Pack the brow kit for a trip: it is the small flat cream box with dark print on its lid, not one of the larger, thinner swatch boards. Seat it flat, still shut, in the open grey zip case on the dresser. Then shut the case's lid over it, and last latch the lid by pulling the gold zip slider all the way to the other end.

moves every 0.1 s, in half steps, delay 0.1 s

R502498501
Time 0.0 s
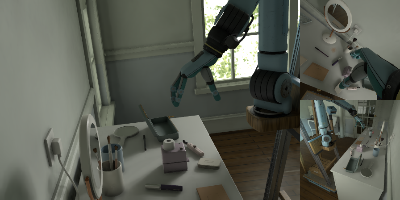C519 R525585491500600500400500494096t515488623i521606624m504606625r487607622l472604602e605500568

Rm500498500
Ri498500500m500481499r500489501l500498501
Ri496500500m500456485r500458494l502476507
Ri495500500m502445462r502437467l506446496
Rm502460457r503451448l507440468
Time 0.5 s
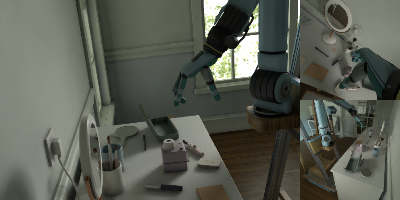C519 R525585491500600500400500494080t515488623i517606624m504560608r488561613l474575609e605500568

Ri498500500m502484470l505463455
Rl501490466
Rm500499494l500500486
Rm500500495r500500495l500501494
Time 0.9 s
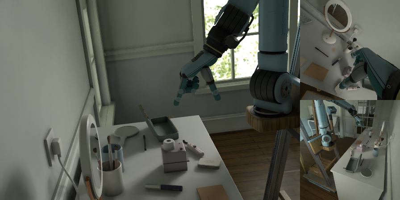C519 R525585491500600500400500494072t515488623i515605624m506544578r490540571l478538563e605500568

R501498498
R497498498500496504500
R490494494499492509500
R481492488499484513500
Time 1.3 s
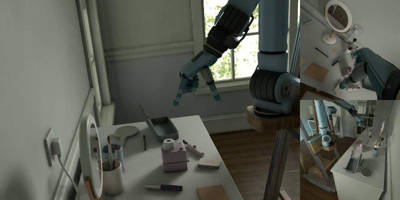C519 R524585490498600500400498492072t515488623i515606624m506544574r490540566l479539560e605500568

R475488484498478518500
R470484476498470522500
R469482471497462527500
R472480466498452529500
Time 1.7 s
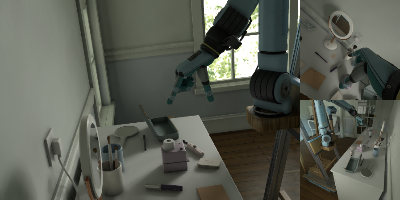C519 R519582486487599497404486477072t515488623i515606624m506544574r490540566l479539560e606500568

R478482460498444532500
R486486455503436533500
R497496453508428531500
R506508454514420530500
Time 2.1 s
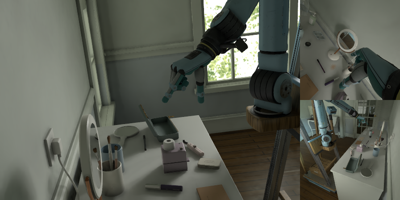C519 R515580479470595491422471444072t515488623i515606624m506544574r490540566l479539560e606500568

R513526461520412527500
R518546471528406523500
R519564489533404519500
R522582507538402515500
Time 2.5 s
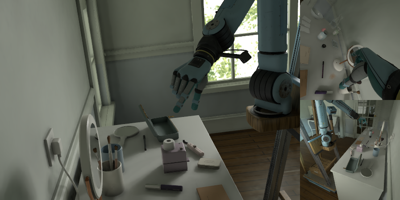C519 R517586473462592487467473410072t515488623i515606624m506544574r490540566l479539560e601500566

R524594530540402512500
R528602549542400505500
R531604570539402499500
R534600588536406492500e420512484
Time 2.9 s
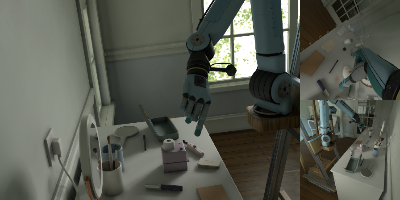C519 R521603479465593487524496403072t515488623i515606624m506544574r490540566l479539560e590501561

R537590602534412488500
R537578612531418482500
R538566615527424480500
R535554615525432476500
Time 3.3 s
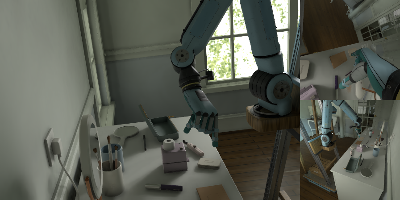C519 R528618497479597490568508427072t515488623i515606624m506544574r490540566l479539560e578503559

R532540609521440475500e442516505
R527530598518450476500
R521520585515458481500
R516512567511468483500
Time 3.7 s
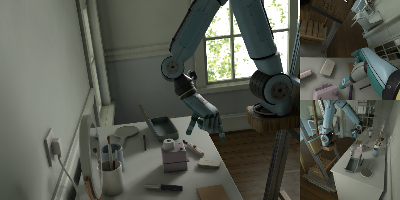C519 R534624515494600496588504454072t515488623i515606624m506544574r490540566l479539560e570506560

R512506548508478488500
R506504528505488492500
hold
hold
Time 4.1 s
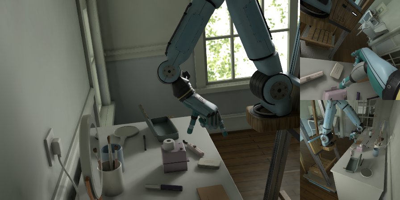C519 R535625522500600500593500463072t515488623i515606624m506544574r490540566l479539560e567507560

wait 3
R503498499
R504496500
hold
hold
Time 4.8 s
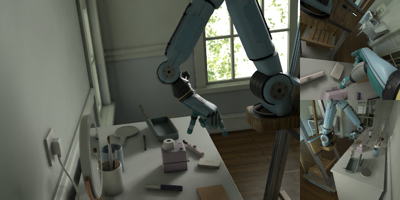C519 R536625522500600500593500463072t515488623i515606624m506544574r490540566l479539560e567507560

hold
R501512498t500501500
R501528498t500503501i500497501
R501552498t500510503i500490503m500500498r500501498l500500498
R502570497t500505501i500498501m500499500r500501500l501500500
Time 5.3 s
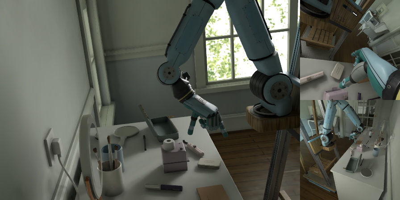C519 R535628522500600500593500463069t515490624i515604624m506544574r490540566l479539560e564508560

R502584497t500504500i500498500
R502590497t500502499i500498499m500500501r500500501l500500501
R502584497
R501572498
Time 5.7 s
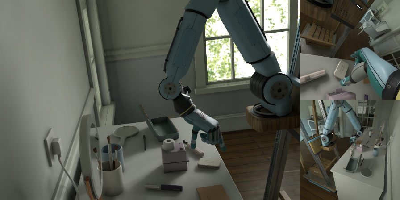C519 R536642521500600500593500463057t515497624i515595627m506543574r490541566l479539560e552514557

R503554499
R502540501
R502522501t500502500i500507498
R502510501t500506501i500502499m500500499r500500499l500500499
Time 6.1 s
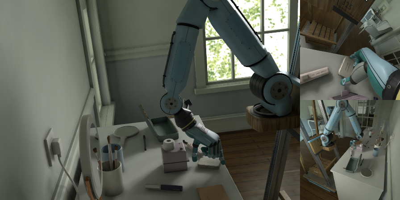C519 R536652521500600500593500463056t515497624i515593627m506544574r490541566l479539560e545518556

Rt500499500i500505498m500500501r500499500
Rt500499500i500501498m500500501
Rt500502500i500499498l501500500
Rt500507500i500495499
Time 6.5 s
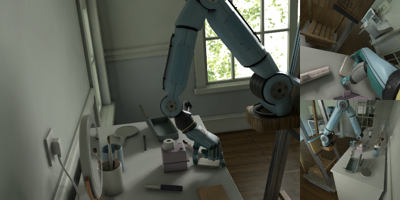C519 R536653521500600500593500463055t515499624i515594627m506544575r490540566l478539559e545518556

Rt500510500i500493499
Rt500504500i500495500r500501500
Ri500498500m500500499
Rt500507500i500493501m500500498r500501498l500500499
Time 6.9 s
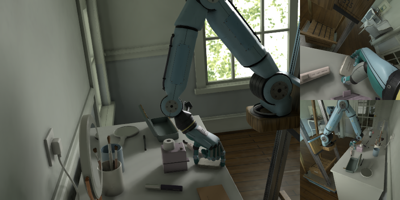C519 R536653521500600500593500463048t515504624i515591625m506544575r490540566l479539559e545518556

Rt500512500i500488501m500500497r500500497l500500497
Rt500513500i500487500m500500497
Rt501514500i501486500m500500497r500500497l501500497
Rm500500497r500500497
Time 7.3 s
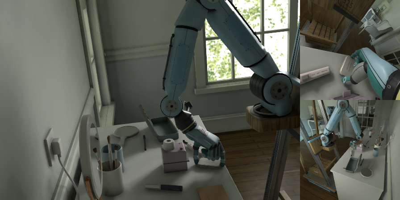C519 R536653521500600500593500463047t515505624i515589625m506544571r491540563l479539557e545518556

Rm500500497l501501498
Rt500514500m500500497r499500497l500500498
hold
Rm500500497r500501497l500500498
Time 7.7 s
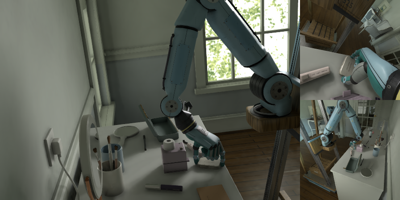C519 R536653521500600500593500463047t515505624i515589626m506544567r490540560l479539554e545518556

R503488499
R503474499m500500497r500501498
R501454498m500501498l500501499
R500442500
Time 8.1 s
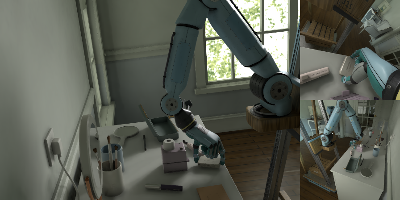C519 R536649521500600500593500463047t515505624i516589626m506544564r490541557l479540552e547516557

R500444500m500501499r500501499l500501499
R502454501
R502472501
Rt501514500i500487500r499501499l500501500
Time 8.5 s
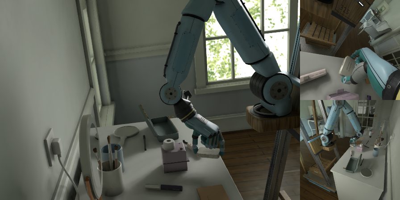C519 R536641521500600500593500463047t515505624i516589626m506545563r490542556l478541551e554512558

hold
hold
R497488512
R489478528500502500500
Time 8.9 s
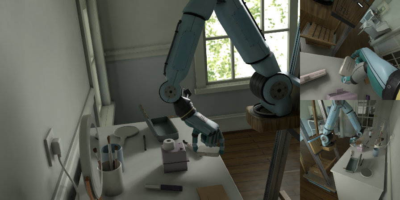C519 R535641521500600500593500463047t515505624i515589625m506545563r490543556l478542551e554512559

R476470556500510500500
R465472580500520500500
R458480599500532500500
R455488607500540500500
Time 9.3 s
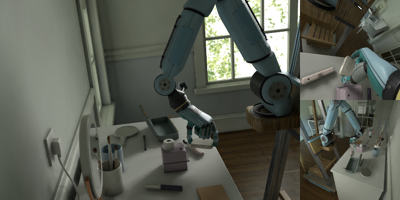C519 R530636533500600500589500454047t515505624i515589625m506545563r490543556l478542551e558510565

R454496608500544500500e500498540
R454498608502546501500
R454498608502546501500
R452498607502546501500
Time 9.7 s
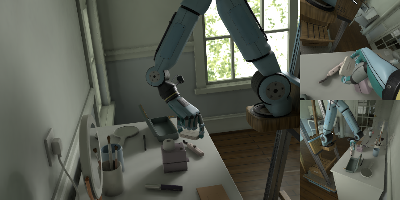C519 R522636552500600500573500432047t515505624i515589625m506545563r490543556l478542551e557510572

R452498607500544500500
R452498607500544500500
R454498608500546500500
R454498608502546501500
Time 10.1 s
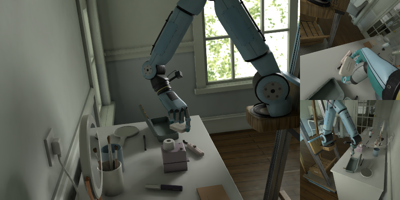C519 R513636570500600499553499415047t515505624i515589625m506545563r490543556l478542551e555512580

R455498607502546501500
R455500607502544501500
R455502604500542500500
R458508599500538500500e471524541
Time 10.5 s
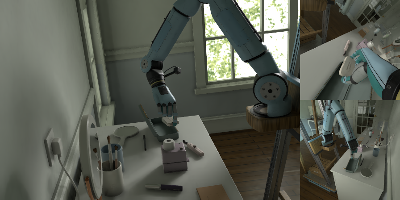C519 R505636589500600500528500404047t515505624i515589625m506545563r490543556l478542551e552515588

R465514580500528500500
R476520556
R488516530502506501500
hold
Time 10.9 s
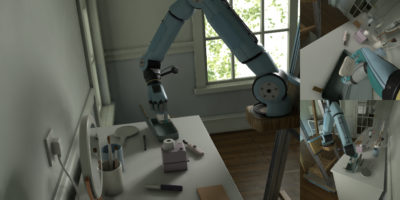C519 R500639600500600500516499401047t515505624i515589625m506545563r490543556l478542551e547519593

hold
hold
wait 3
R502496497
hold
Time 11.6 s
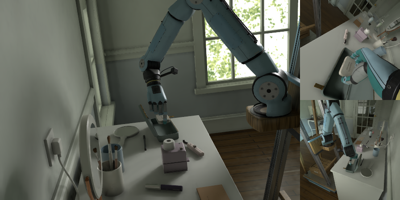C519 R500640600500600500516500401047t515505624i515589625m506545563r490543556l478542551e547519593

hold
hold
R501514498
R499530497500498500500
R500550496
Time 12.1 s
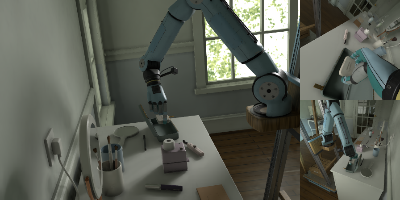C519 R500641600500600500516500401047t515505624i515589625m506545563r490543556l478542551e546520594

R500556496500496500500
R502550497
R501536498t500511500i501490500
R501520498t500504500i500497500
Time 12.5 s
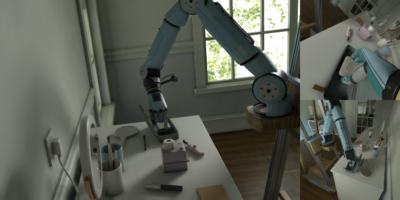C519 R500650600500600500518500402047t515505624i515589625m506545563r490543556l478542551e541524596

Rt500499500i500501500
hold
Rt500499500
Rt500499500i500501500
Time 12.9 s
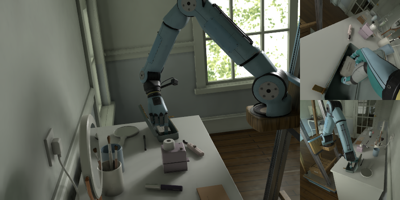C519 R499652600500600500518500402051t515502624i515592625m506545563r490543556l478542551e540525597

Rt500497500i500503500
Rt500494500i500505500m500499503r500499502l500499502
Rt500496500i500503500m500500506r500499504l501498503
Rm500500506r501497505l501498505
Rm500500506r500499506l500499504
R503498499m500499505
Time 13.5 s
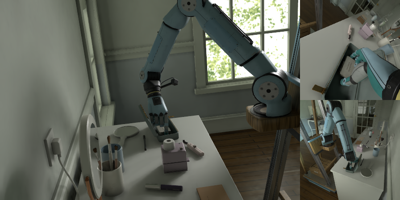C519 R499652600500600500518500402057t515498624i515596625m506545569r490540561l479540555e540525597

Rm500499504r500501503l500500502
Rr500500502
Rr500500502l501500502
Rm500500501
R501494498
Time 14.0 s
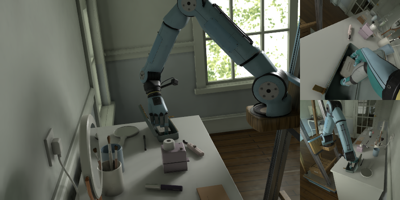C519 R500652600500600500518500402057t515498624i515596625m506544574r490541566l479540559e540525597

R501480498
R498460499t500502500i500498500
R489430498500500496500
R477406495501500491500t500507501i500494501m500500499r500500499e526472467
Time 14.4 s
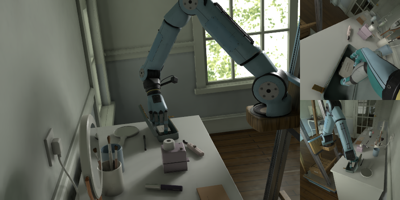C519 R499646600501600500518500402054t515499624i515594625m506544574r490541566l479540559e543522595

R462388492503500488500t500502500i500499500m501500500r500499500l500499501e520476461
R448382488504500483500t500504500i500496500m501500500
R430396486503498481500t500505500i500495500m500500501
R414420483504498479500t500504500i500491500m499500500
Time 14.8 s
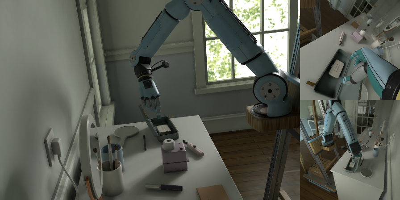C519 R491627598509600502518500402047t515504625i515589626m507544574r490540566l478539560e545519590

R400456481505500477500t500504500i500497500
R399486480504500479500t500503500i500497500
R423526484504500483500t500503500i500498500
R457552489501500491500t500503500
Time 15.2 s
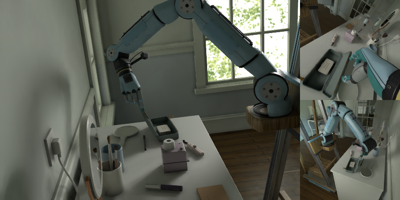C519 R475623595522598504519500402040t515509625i515583626m506544574r490540566l478539560e533529589

R502554497i500498500r500501500l501500499
R536538507t500507499i500493499m500500498r500501498l501501498
R563510512500500504500t500501500i500500499m501500500r500501500l500501500e533470497
R578490515i500502500m500500501r500500501l500500501
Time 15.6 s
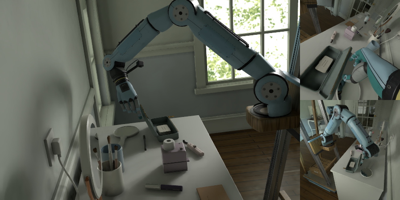C519 R478631596523597504518500402032t515514624i515578625m506544573r490541565l479539559e531530590

R587482513498500506500m500500501
R590490515498500506500
R587510516498500511500
R583530515498500518500
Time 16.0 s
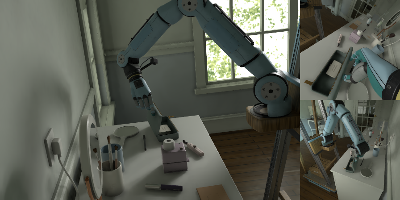C519 R492630598519598503518500402036t515511625i515582625m506544574r490540566l479539560e541522590

R575546513497500524500
R567554510495500526500
R550552508495500523500
R533544504496500517500
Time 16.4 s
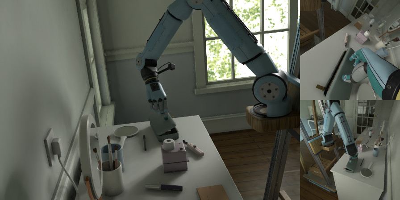C519 R503638600505600501518500402036t515511625i515582625m506544574r490540566l479539560e548518593

R515526503498500511500
R507510500
hold
hold
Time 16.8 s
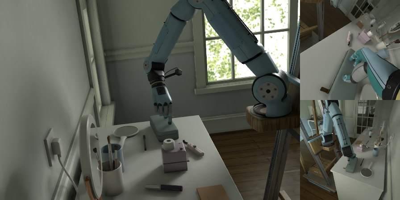C519 R505642601500600500518500402036t515511625i515582625m506544574r490540566l479539560e549518594

hold
R505492508t500504500i500496500
R508484522t500508500i500493500
R512480548t500510500i500490500e506498509
R515482574t500511500i500489500e501504520
